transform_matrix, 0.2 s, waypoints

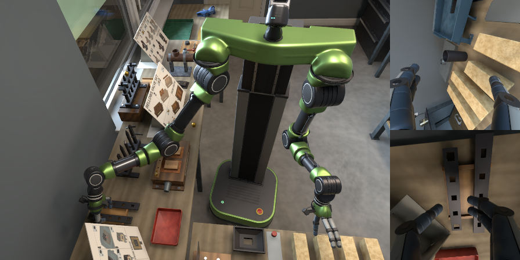R 618 -605 80, -1 -2 -100, -98 -18 2, 46, tips 0 -32 146, 12 31 147, -12 31 147. L 469 358 94, 78 28 -56, -50 -27 -83, 126, tips 0 75 145, 12 -74 147, -12 -74 147. Base. Camera 915 0 1214, -60 -23 -77, -29 96 -6
right matrix: 0.182 -0.983 -0.013 0.618 -0.983 -0.182 -0.021 -0.605 0.018 0.017 -1.000 0.080; gripper: 0.046; thumb: 0.000 -0.032 0.146; index: 0.012 0.031 0.147; middle: -0.012 0.031 0.147
left matrix: 0.379 -0.497 0.781 0.469 -0.923 -0.266 0.279 0.358 0.069 -0.826 -0.559 0.094; gripper: 0.126; thumb: 0.000 0.075 0.145; index: 0.012 -0.074 0.147; middle: -0.012 -0.074 0.147
base: 0.000 0.000 0.000

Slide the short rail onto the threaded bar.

right matrix: 0.165 -0.986 -0.018 0.619 -0.986 -0.165 -0.002 -0.606 -0.001 0.018 -1.000 0.077
left matrix: 0.379 -0.497 0.781 0.469 -0.923 -0.267 0.278 0.358 0.070 -0.826 -0.560 0.094
